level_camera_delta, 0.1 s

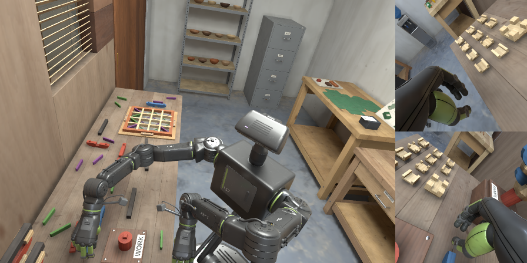R -247 890 520, 1 100 -4, -6 -4 -100, 16, tips 15 31 124, 24 62 125, 7 62 125, -10 40 66, -21 39 60. L 57 890 502, 1 100 -2, 8 2 100, 17, tips 15 -31 125, 23 -63 125, 6 -63 125, -10 -41 66, -21 -39 59. Base. Camera 984, 8 54 83, 99 -14 0

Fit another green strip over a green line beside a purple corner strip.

R478500522498520500504t500498500i500502500m500503500r500500499l500500500 L493501509501519501504t500502500i500498500m500498500r500500499l500500499 B500500500
